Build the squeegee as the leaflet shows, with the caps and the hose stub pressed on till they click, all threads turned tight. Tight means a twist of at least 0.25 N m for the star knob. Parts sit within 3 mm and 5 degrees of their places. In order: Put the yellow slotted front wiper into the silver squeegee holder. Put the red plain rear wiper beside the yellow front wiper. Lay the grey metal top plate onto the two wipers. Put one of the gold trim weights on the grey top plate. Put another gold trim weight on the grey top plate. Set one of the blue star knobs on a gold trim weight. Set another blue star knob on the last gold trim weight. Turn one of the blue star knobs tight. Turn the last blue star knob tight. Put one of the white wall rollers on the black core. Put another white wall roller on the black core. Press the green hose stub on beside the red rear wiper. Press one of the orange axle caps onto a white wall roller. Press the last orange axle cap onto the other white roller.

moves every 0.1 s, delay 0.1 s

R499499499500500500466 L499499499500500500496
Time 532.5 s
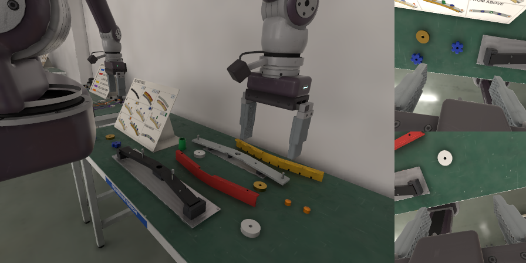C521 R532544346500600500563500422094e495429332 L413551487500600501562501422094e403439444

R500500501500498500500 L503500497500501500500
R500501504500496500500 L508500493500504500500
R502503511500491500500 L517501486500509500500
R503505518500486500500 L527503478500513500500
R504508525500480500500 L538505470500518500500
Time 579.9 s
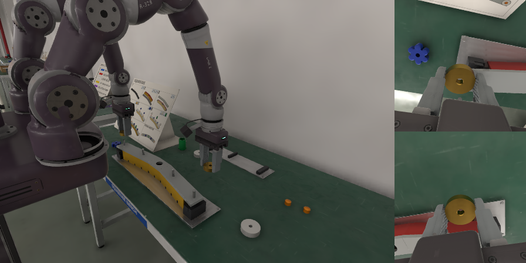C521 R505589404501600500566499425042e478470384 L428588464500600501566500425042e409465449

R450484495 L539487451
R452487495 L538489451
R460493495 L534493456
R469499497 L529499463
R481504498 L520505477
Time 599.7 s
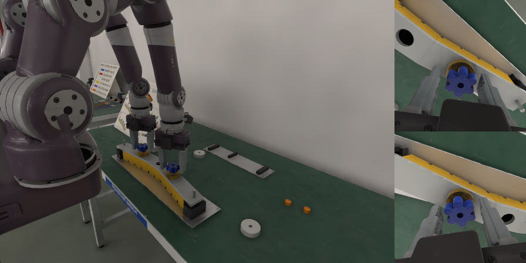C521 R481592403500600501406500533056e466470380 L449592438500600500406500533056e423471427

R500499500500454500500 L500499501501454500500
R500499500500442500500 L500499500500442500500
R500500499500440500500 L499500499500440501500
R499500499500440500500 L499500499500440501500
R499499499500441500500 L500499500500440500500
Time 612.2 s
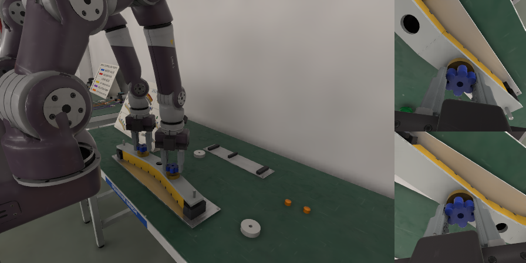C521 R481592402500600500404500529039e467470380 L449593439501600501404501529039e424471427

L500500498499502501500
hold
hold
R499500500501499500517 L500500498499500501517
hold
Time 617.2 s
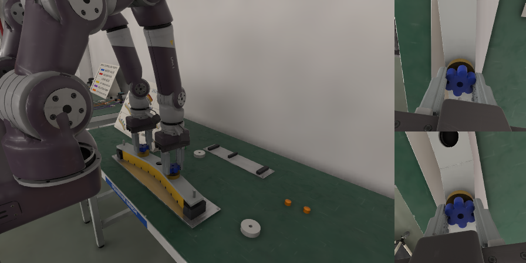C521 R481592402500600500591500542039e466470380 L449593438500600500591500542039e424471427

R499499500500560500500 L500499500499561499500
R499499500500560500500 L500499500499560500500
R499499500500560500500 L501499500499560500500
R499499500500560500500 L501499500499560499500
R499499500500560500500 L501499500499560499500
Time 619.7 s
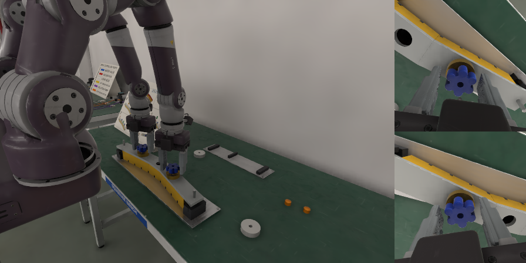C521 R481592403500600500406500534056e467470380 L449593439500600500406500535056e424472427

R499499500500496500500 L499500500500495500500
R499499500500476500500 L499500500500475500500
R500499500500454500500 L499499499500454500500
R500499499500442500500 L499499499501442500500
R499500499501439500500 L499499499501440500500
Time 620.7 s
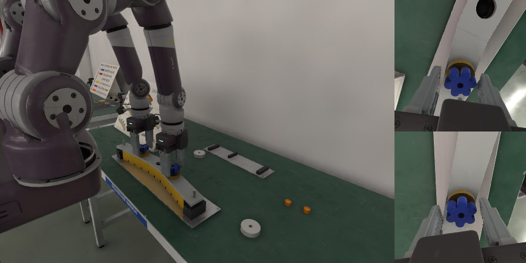C521 R481592403500600501463501407056e466470380 L449593439500600500463500407056e424472427

R499499499500440500500 L499499499500440500500
R499499499500440500500 L499499500500440500500
R499499500500440500500 L499499499500440501500
R499499500500440500500 L499499499500440501500
R500500499500440500500 L500499499501440500500
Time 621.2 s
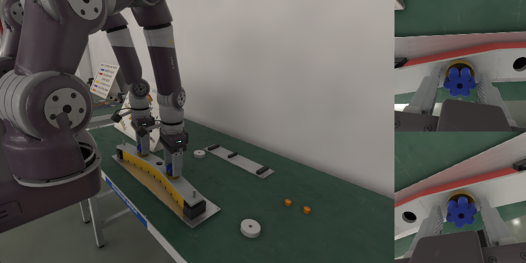C521 R481592403500600501565501424056e466471380 L449593439500600500565500424056e424471427

R500500499500440499500e502499503 L500500500501440500500e499500499
R500499500500440499500 L499499499500440500500
R499499500500439500500 L499499500500440500500
R499499500500440500500 L499499500500440500500
R499499499500440500500 L500499499500440500500
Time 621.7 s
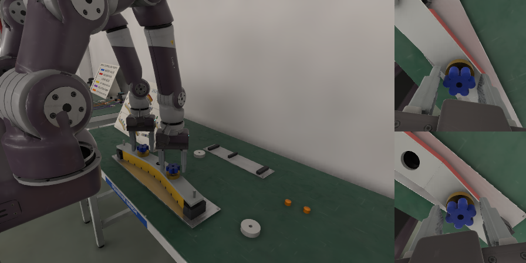C521 R481592403500600500597500523056e467470381 L449593439500600500597500522056e424472427

R499499499500440499500 L500499499500440500500
R500499499501440499500 L499499499501440500500
R500499499501440500500 L499499500501440500500
R499500499500440500500 L500499499500440500500
R499500500500444499500 L500500499500444500500
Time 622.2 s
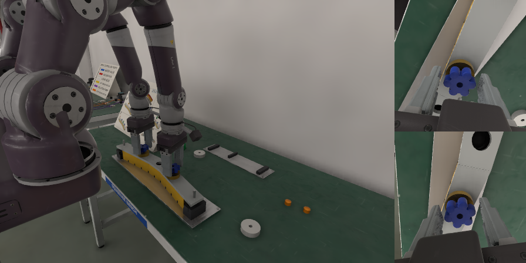C521 R481592403500600501525499597056e467470380 L449593439500600500525500597056e424471427

R499499500500464499500 L499500500500464500500
R499499499500486500500 L499499500
hold
hold
R500499499500501500460 L499499499501500500460
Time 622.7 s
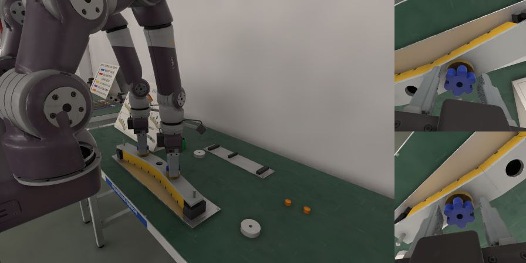C521 R481592403500600500482500598056e467470380 L449593439500600500483501598056e424471427

R500499500500501500460 L499499499500500500460
R499499500500500500460 L499500499500500500460
R499499501500500500490 L500500499500500500490
R499499500500504500490 L500500499500504500490
R499499500500524500490 L500500499500524500490
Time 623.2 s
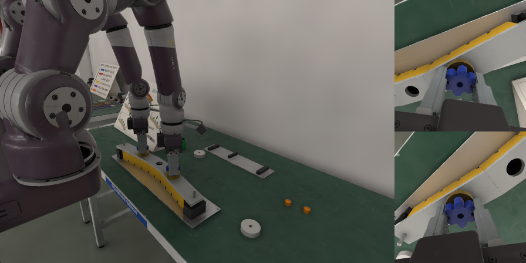C521 R481592402500600500483500598039e467470380 L449593439500600500483500599039e424471427

R499499501500545500500 L500500499500546500500
R499499501500557500500 L500500499500557500500
R499499501500559500500 L500500500500559500500
R499499501500560500500 L500500500499560500500
R499499501500560500500 L500500500499560500500
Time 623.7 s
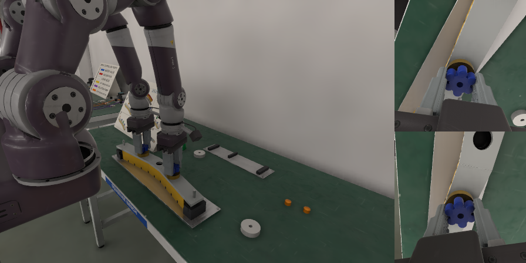C521 R481592402500600500554500584039e467470380 L449593439500600500555500584039e424471427

R499499501500560500500 L500500500499560500500
R499499501500560500500 L500500500499560500500
R499499501500560500500 L500500500499559500500
R499500500500561500500 L500500500499560499500
R499500500501560500500 L500500500499560499500
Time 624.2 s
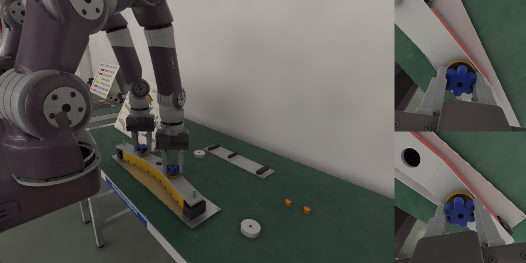C521 R481592402500600500598500482039e467470381 L449593439500600500598500481039e424472427

R499500501501560500500 L500500500500559500500
R500499501500559501500 L501500500500559500500
R500499501500560501500 L501500500500560500500
R499499501501559500500 L501500500500560500500
R499500500501559500500 L501500500500559499500
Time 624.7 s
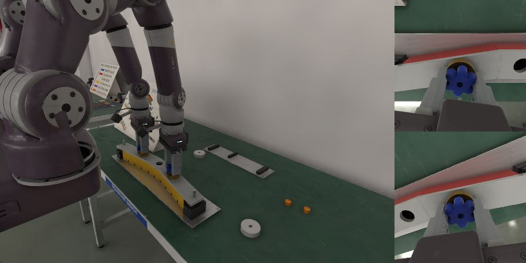C521 R481593402500600500531500405039e467470381 L449593439500600500530500405039e424472427

R499499501501559500500 L501500499499559499500
R499499501501560500500 L501500499499560500500
R499499501501559500500 L501500499499560500500
R499500500501559500500 L501500499499559500500
R499500500501559500500 L501500499499559500500
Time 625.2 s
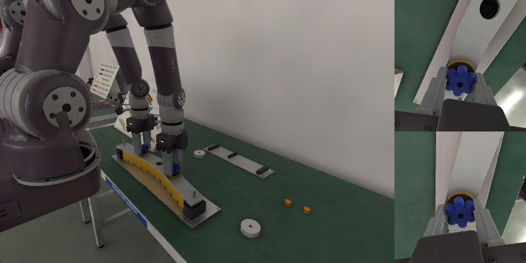C521 R481593402500600500431500427039e467470381 L449593439500600501431500428039e424472427

R499500500501559500500 L501500499499560500500
R499500500501560500500 L501500499499561500500
R499500500501556500500 L500500499499556500500
R499500500501537500500 L500500499499536500500
L500500499499516500500
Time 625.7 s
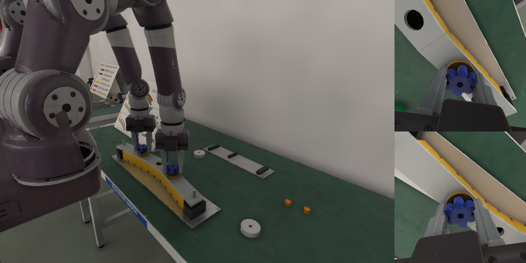C521 R481593402500600500401500512039e467470381 L449593439500600501401500512039e424472427

R499499500500505500500
R500499501
hold
R500499501500503500517 L500500499500502500517
hold
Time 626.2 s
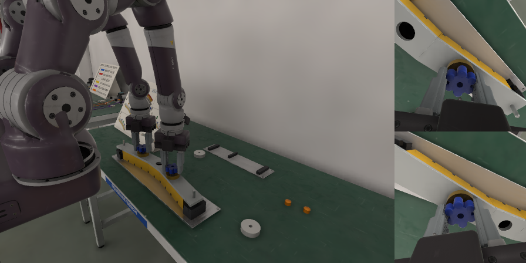C521 R481593402500600500403500524047e467470381 L449593439500600500403500524051e424472427

hold
hold
R499498499501500500500 L499498499
R499493499501499500500 L500492500500499500500
R500487499500496500500 L501484503500496500500
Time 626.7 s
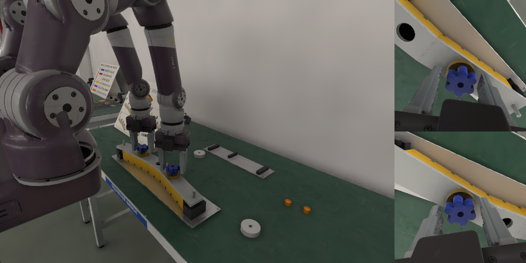C521 R481592403500600501403500525056e467470380 L449593439500600500403500525056e424471427

R503480498500488500500 L504475512500485500500
R507476497500478500500 L508470523500473500500
R511475497500467500500 L513468534500460500500
R514477496500458500512 L516469541500452501512
R515478496500452499500 L517469544500448501500
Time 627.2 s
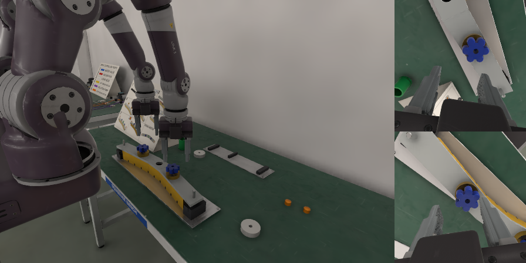C521 R484581402500600501401500488056e465464374 L454579450501600500402501480056e419465429

R516478496499451499500 L516470543500449500500
R514480496499455500500 L513478536501457500500
R512483496500461500500 L510487528501467501500
R508488497500472500500 L507499517500480501500
R505492498500483500500 L503507508500490500500
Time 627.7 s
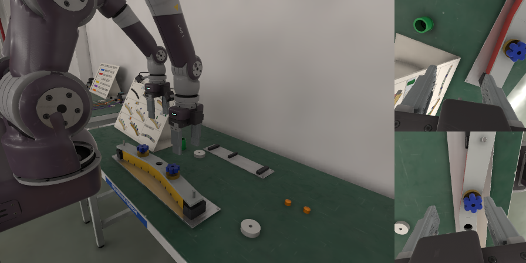C521 R492571400500600501442501419068e465458367 L461569469500600499444499417068e419466437

R502496499500492500500 L500507502
hold
hold
hold
hold
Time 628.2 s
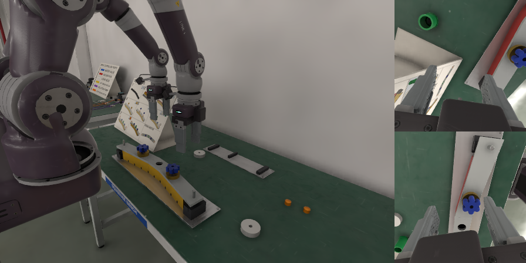C521 R493570399500600501448501415068e465458367 L461571470500600500447500415068e419468438

hold
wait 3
B500496500
B500486500
B500471500
R502500496500500500500 B500457500
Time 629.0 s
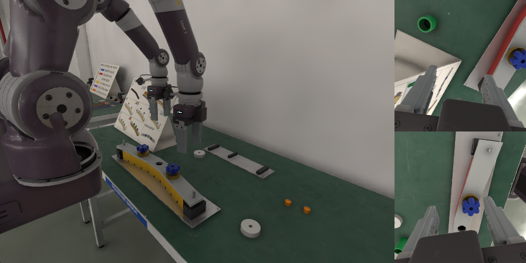C521 R496570396500600500448500415068e469458362 L464571467501600499447499415068e423468434

B500446500
B500440500
B500439500
B500444500
B500452501
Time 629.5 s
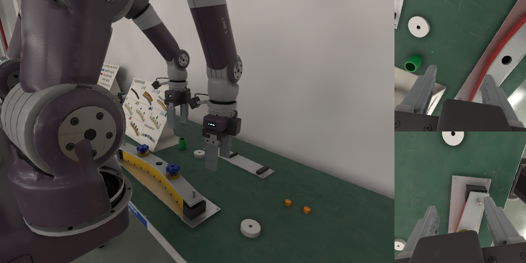C521 R517570372500600501447500415068e488458341 L485571443500600500447500415068e443468412

R497499502 B500463501
B500479500
hold
hold
hold
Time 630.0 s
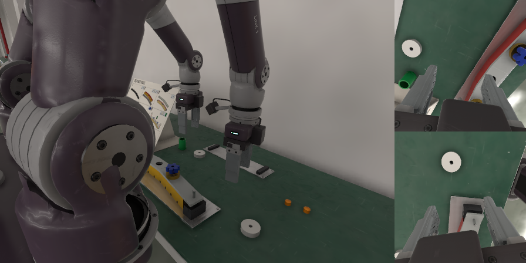C521 R523570366500600500448500415068e495458333 L491571436500600500447500415068e449468404

hold
hold
hold
hold
hold
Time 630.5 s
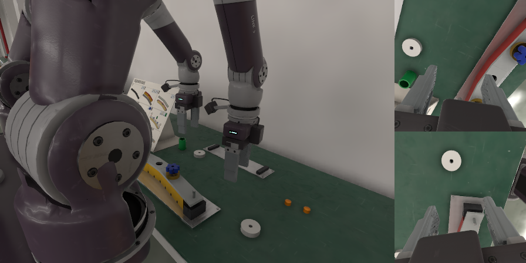C521 R523570365500600500447500415068e495458333 L491571436500600500447500415068e449468404

R500502500500496500500 L500502504500496500500
R503506498500490500500 L503506508500490500500
R506513497500481500500 L506513515500481500500
R509519497500473500500 L509519523500473500500
R512526497500464499500 L512526532500464500500
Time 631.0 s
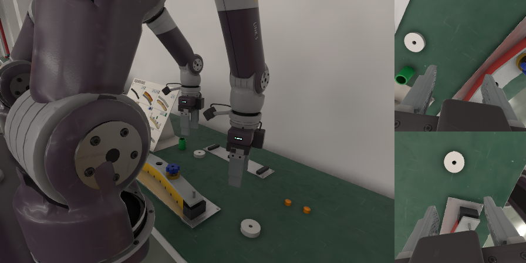C521 R525576365499600500471500404068e499461335 L494576442500600499470499405068e453473409

R513530496500458499500 L514530537501457500500
R514531495500455500500 L514532539501454500500
R514530495501455500500 L515532539501455500500
R512528495501460499500 L513528534501460500500
R510523496500467499500 L510523528501467500500
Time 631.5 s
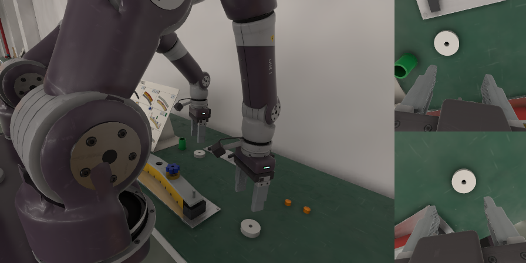C521 R532592363499600500545500411068e509472340 L501592462499600499545499410068e460496422

R507515497500476499500 L506516520501476499500
R504509497500485499500 L504510512501485499500
L502503505
R500500499500498500500 L500500502501498500500
hold
